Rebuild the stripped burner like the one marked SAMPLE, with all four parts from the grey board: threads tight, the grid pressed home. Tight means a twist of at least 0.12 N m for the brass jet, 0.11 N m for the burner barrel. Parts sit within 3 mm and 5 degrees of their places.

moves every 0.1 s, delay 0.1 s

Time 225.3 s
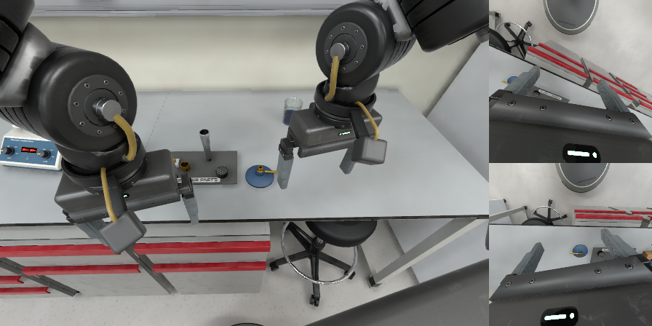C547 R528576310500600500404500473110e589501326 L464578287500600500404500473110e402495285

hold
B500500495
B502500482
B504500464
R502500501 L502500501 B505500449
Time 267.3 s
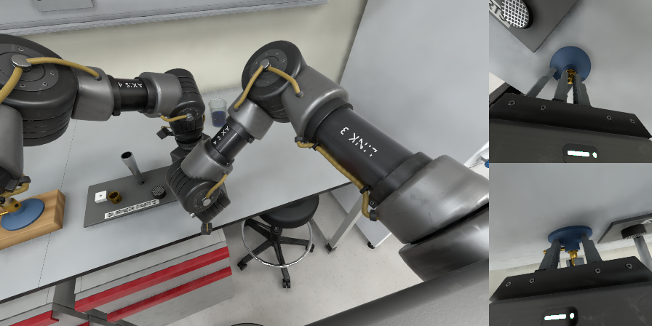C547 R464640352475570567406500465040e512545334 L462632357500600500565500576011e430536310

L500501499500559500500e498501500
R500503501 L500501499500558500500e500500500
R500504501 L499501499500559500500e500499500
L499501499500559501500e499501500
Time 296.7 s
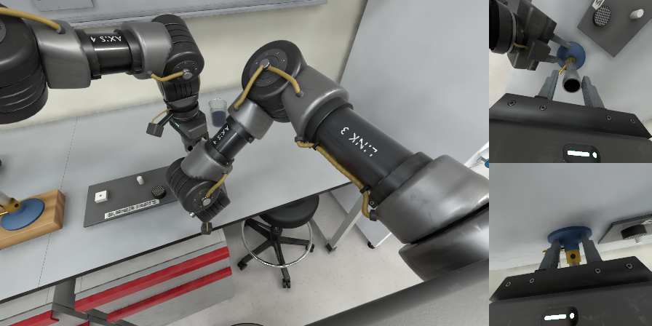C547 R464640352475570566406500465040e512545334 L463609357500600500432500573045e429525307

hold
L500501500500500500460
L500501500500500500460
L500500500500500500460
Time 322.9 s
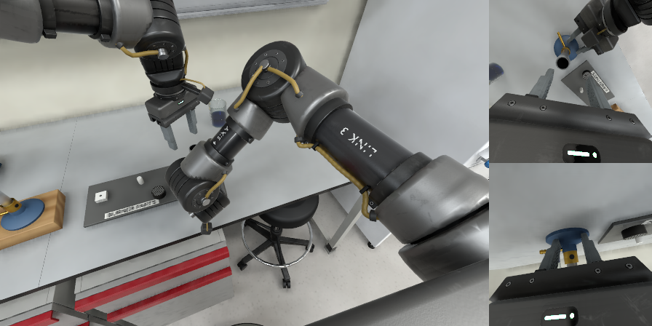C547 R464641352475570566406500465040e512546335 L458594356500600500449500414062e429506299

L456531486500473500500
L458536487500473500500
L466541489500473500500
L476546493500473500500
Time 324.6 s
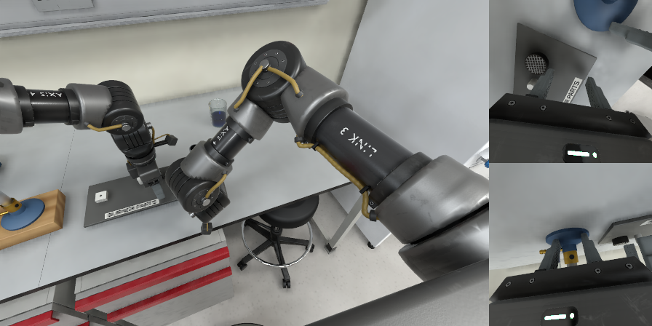C547 R464641352475571566406500465040e512545335 L433636348500600500550500413062e401536304

hold
hold
L500500500
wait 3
L497496507
L494491516
L489488527
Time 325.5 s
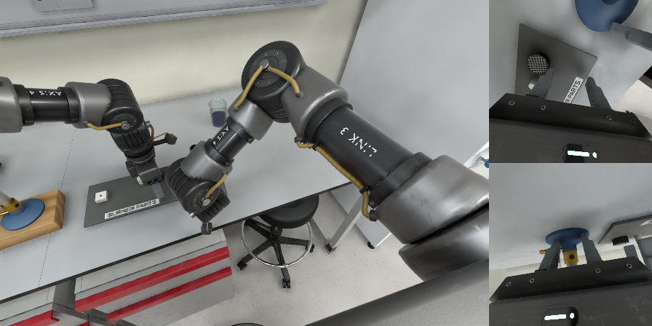C547 R465641352475571566406500465040e512545335 L432635349500600500550500413062e401535304

L486489534
L487497532
L490506524e514516507
L494512512e508517505
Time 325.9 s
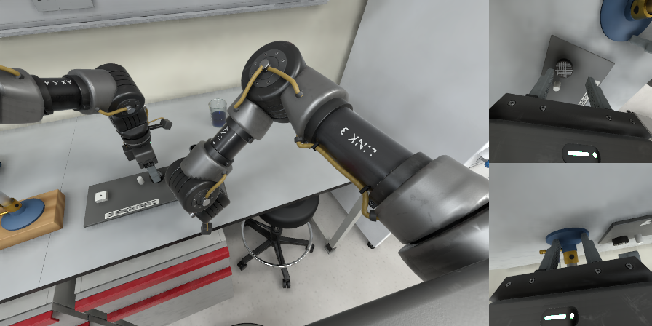C547 R464641352475571566406500465040e512545334 L428632361501600500549499413062e407536306

L497511505e502511502
L499507501e501505501
L500503501501500501500e499502500
hold
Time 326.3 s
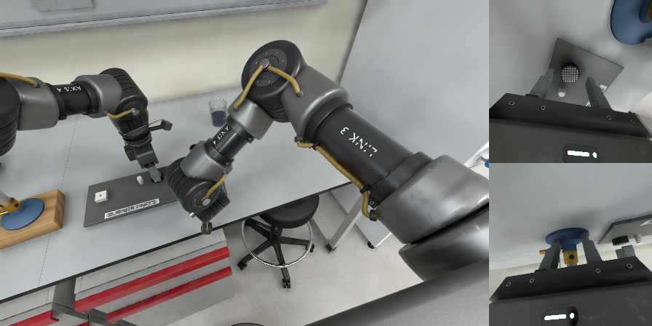C547 R465640352475571566406501465040e512545334 L426635363501600500549499413062e409541308

L500501500
hold
hold
hold
L500507501
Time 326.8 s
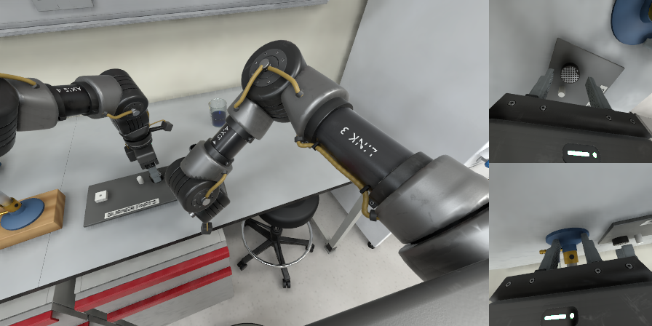C547 R464640352475570566406500465040e512545334 L426635363500600500550500413062e409541308

L500513502
L500515501
L499512501
L499507501
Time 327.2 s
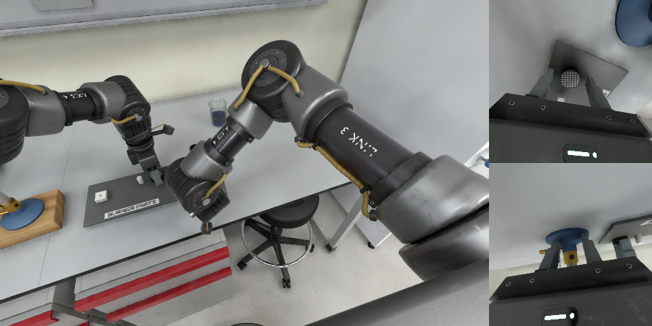C547 R464640352475571566406500465040e512545334 L426640363500600500549500413062e410544308

L500504501
hold
L500501500
L500500500500500500460
L500500500500500500460
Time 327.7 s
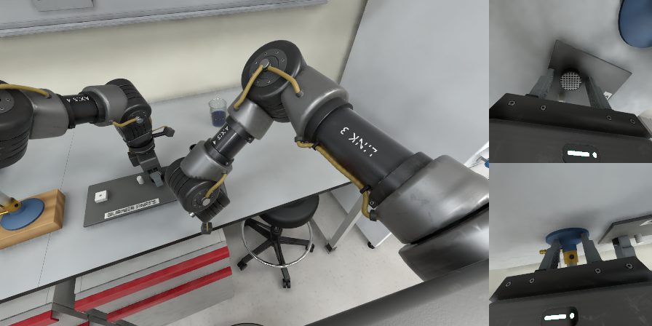C547 R464640352475571566406500465040e512545334 L426641363500600500550500413062e410545309

L500500500500500500460
L500501501500500500460
L500500501500500500461
hold
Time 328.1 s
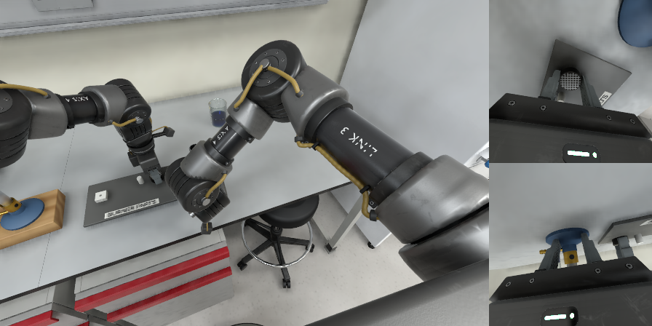C547 R464640352475570566406500465040e512545335 L426641363500600500550501413038e410545308

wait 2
L500491500
L501479500
L504462500
L508450499
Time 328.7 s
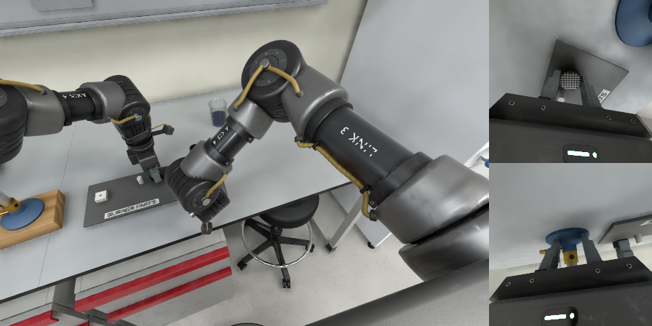C547 R465640352475571566406501465040e512545334 L427638363500600501549501413038e409542308

L515444499
L522446498
L531451498
L538455496
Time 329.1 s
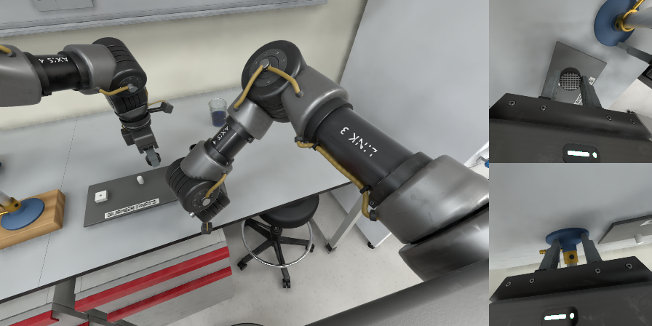C547 R465640352475570567406501465040e512545335 L432617363500600501550501413038e411529306

L545461495
L549466495
L550475496
L547484496
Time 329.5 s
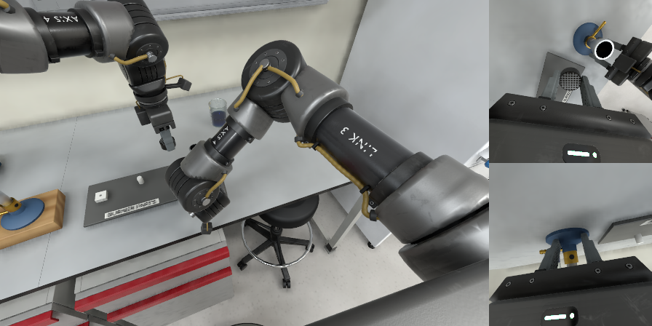C547 R464640352475570567406501465040e512545335 L449601361500600501549501413038e422519305

L536497497
L522508498
L509512500
L502509501500500499500
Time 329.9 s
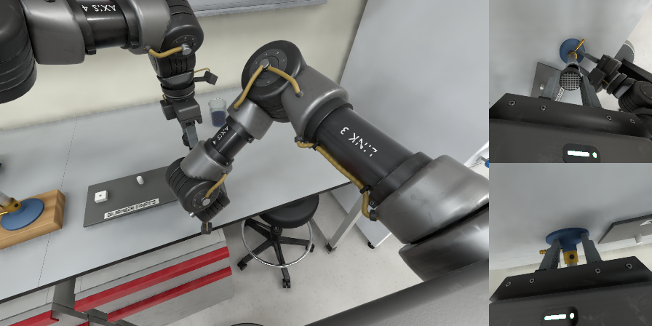C547 R464640352475570566406500465040e512545335 L463598359499600500549501413038e433518305

L500505501
L500503500
hold
hold
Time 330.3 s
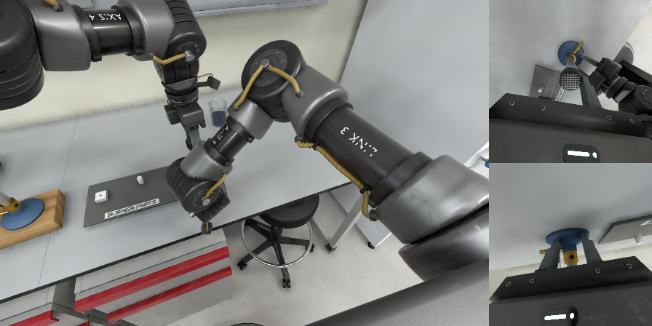C547 R465640352475571566406500465040e512545334 L464601359500600500549500413038e433519306

hold
R500503501 L500503501
R500504501 L500507501
L501511501
L500512501
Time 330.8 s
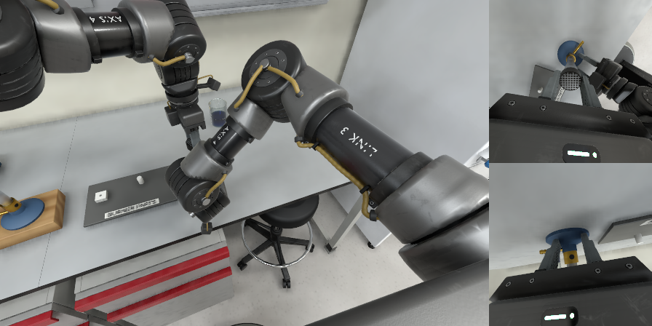C547 R464640352475570567406500465040e512545335 L464602359500600500549500413038e432520306

L500512501
L499511501
L500509501
L500511501
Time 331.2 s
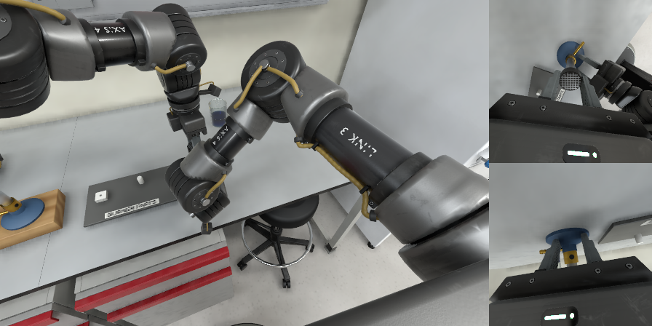C547 R464640352475570567406501465040e512545335 L464605359500600501549500413038e432522307

L500512501
L500512501
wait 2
L500508501
L500504500
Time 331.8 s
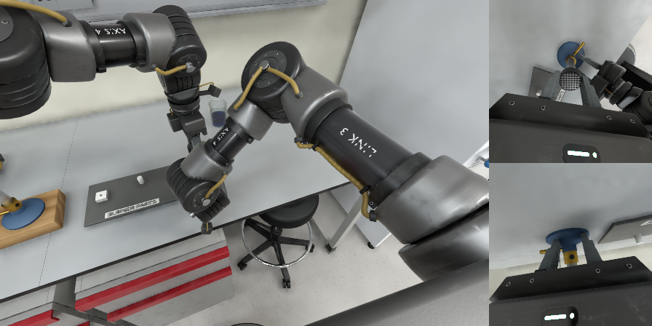C547 R464640353475570567406501465040e512546335 L464606360500600501549501413038e432523308

L500502500
L500500500
L500498500
hold
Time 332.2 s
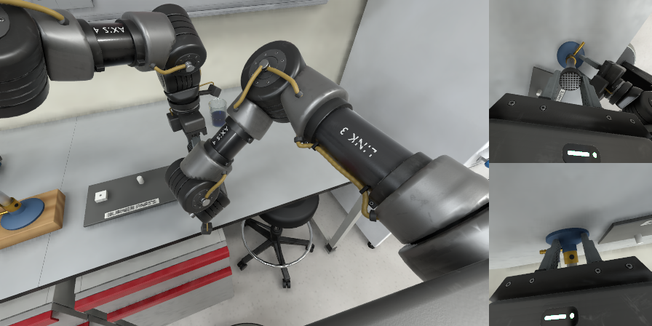C547 R464640352475570567406501465040e512545334 L464606359500600501549501413038e432522307

L500497501499500500500
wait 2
L500497500
hold
L500497500499500500522
hold
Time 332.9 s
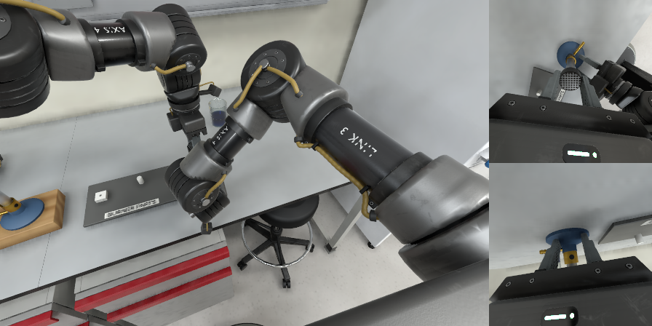C547 R464640352475570567406501465040e512545334 L464606359500600501549501413038e432522307

hold
hold
hold
hold
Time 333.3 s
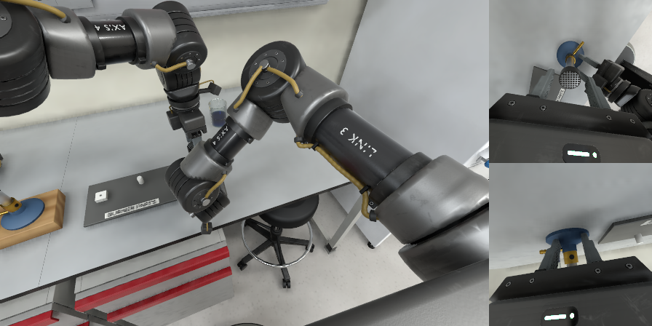C547 R464640352475570567406501465040e512545335 L464604359500600500549500413060e432522307

R500501499 L500497500
R502495495 L500489500
R507485491 L498478499
R514473487 L496468497e500475490
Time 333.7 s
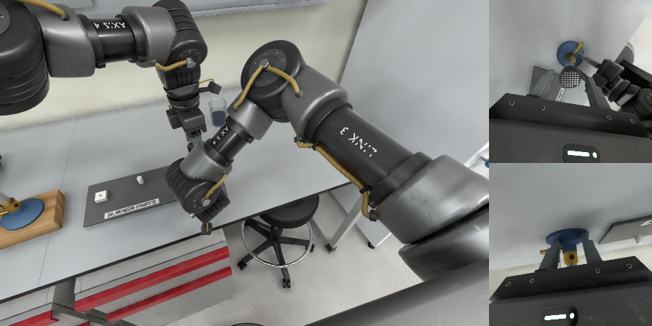C547 R465640351475571566406500465040e512545334 L464603359500600500549500413060e433521306

R520466485 L489465490e489469486
R525466486e500459491 L478470480
R526470489e499458488 L471479476
R521477493e500467490 L470486478
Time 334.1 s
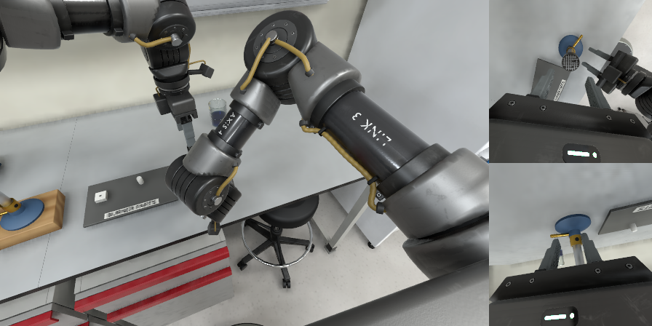C547 R472628346475571566407500464040e512533333 L460591355500600500549500413060e428510301

R515484495 L476492482
R511490498 L485495488
R508494499 L493497493
R504497499 L497498497
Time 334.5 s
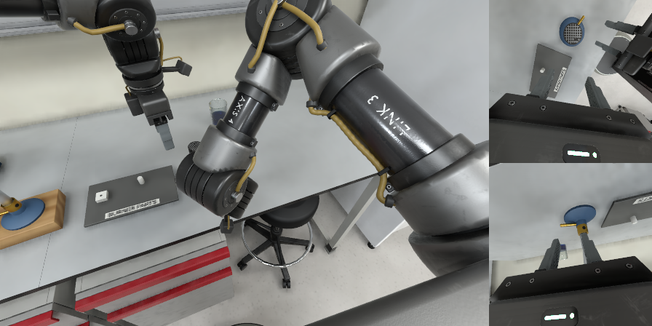C547 R479621344475571566406500465040e514523330 L451587348500600500549500413060e416506297

R501498499
hold
hold
hold
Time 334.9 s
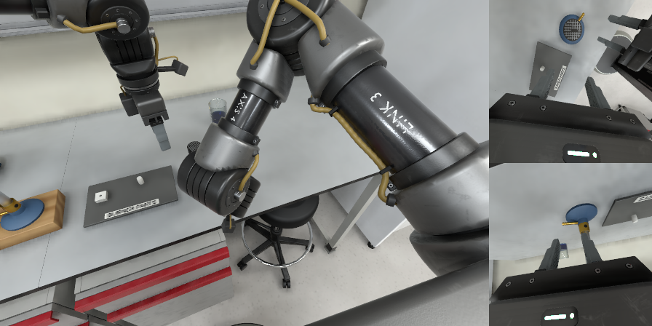C547 R480620343475571566406500465040e514522330 L449586347500600500549500413060e414505296

hold
hold
hold
hold
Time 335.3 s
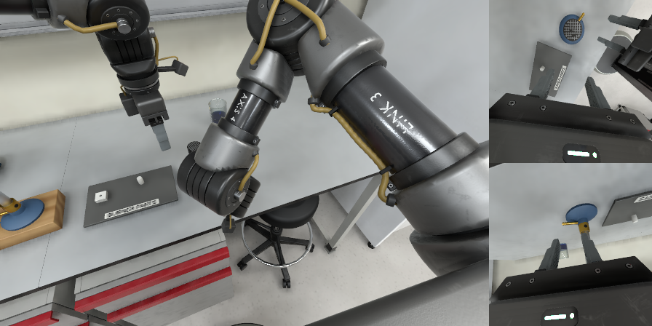C547 R480620343475571566406500465040e514522330 L449586347500600500549500413060e414505296

hold
hold
hold
hold
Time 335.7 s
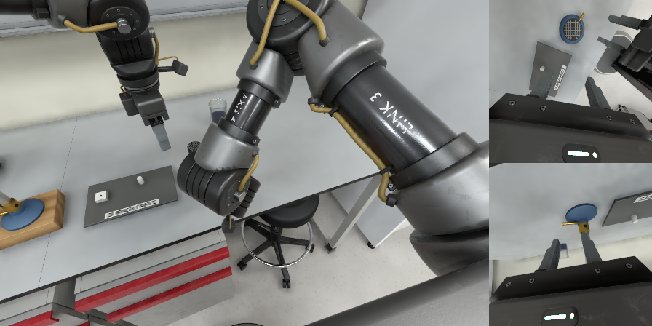C547 R480620343475571566406500465040e514522330 L449586347500600500549500413060e414505296

hold
hold
